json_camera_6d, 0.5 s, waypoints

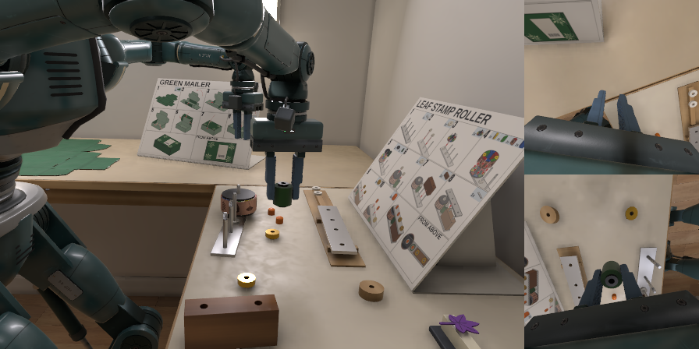R 35 29 635, -4 96 27, -99 0 -13, 30. L -57 -114 1087, -2 96 28, 83 17 -53, 21. Base. Camera 328, 3 -96 -28
{"right": {"position": [0.035, 0.029, 0.635], "rotation": [0.128, 0.272, -0.954, -0.991, 0.001, -0.132], "gripper": 0.030}, "left": {"position": [-0.057, -0.114, 1.087], "rotation": [0.559, -0.218, 0.800, 0.829, 0.174, -0.532], "gripper": 0.021}, "base": [0.000, 0.000, 0.000]}

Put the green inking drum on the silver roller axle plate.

{"right": {"position": [-0.055, 0.004, 0.767], "rotation": [0.100, 0.275, -0.956, -0.994, -0.004, -0.105], "gripper": 0.000}, "left": {"position": [-0.057, -0.114, 1.087], "rotation": [0.559, -0.218, 0.800, 0.829, 0.173, -0.532], "gripper": 0.021}, "base": [0.000, 0.000, 0.000]}
